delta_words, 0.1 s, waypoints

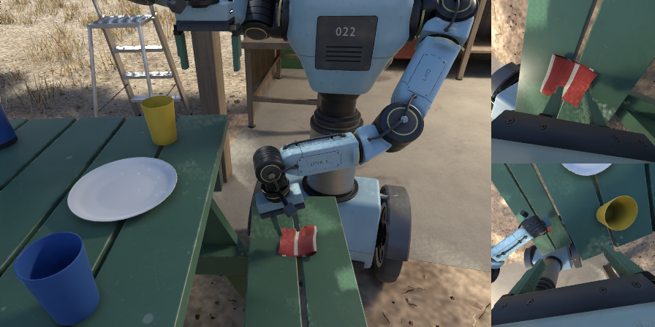R -88 218 733, 0 100 0, -96 0 27, 110. L 78 630 642, 23 97 1, -97 23 -6, 37. Camera 1114, -3 55 84, 100 5 0

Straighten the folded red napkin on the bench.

R right 0 L right 6 up 7 near 3 tipnear 1 ccw 15 tipleft 4 open 3
